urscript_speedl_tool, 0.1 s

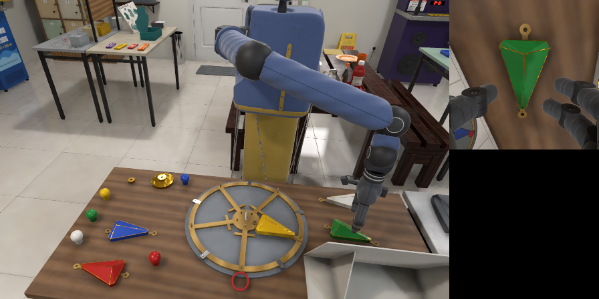R 453 741 668, 1 100 0, 47 0 88, 63, tips 0 -44 176, 15 46 178, -15 35 178. Base. Camera 830, 1 57 82, 100 -1 0

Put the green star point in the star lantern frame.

speedl(in_tool([0.011, 0.002, 0.100, 0.00, 0.00, -0.09]), a=5)
rq_move(151)
set_thumb([0.000, 0.000, 0.000])
set_index([0.000, 0.000, 0.000])
set_middle([0.000, 0.000, 0.000])
set_base([0.000, 0.000, 0.00])
